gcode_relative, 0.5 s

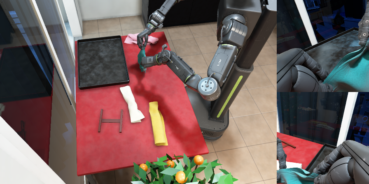R 533 145 200, -12 59 -80, 89 41 17, 0, tips 10 30 106, 20 40 105, 8 43 107, -9 36 47, -18 35 43. L 498 234 159, 24 -39 -89, -95 -29 -13, 0, tips 12 -29 105, 20 -42 105, 4 -41 106, -9 -36 47, -18 -35 43. Base. Camera 330 1171 1161, 13 -58 -81, -97 -23 1

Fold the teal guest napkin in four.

T1 G91 G1 X-3.3 Y21.7 Z-6.5 A5.6 B2.6 C0.6 S0.0
T2 G91 G1 X-7.2 Y27.7 Z13.7 A6.2 B0.1 C0.5 S0.0
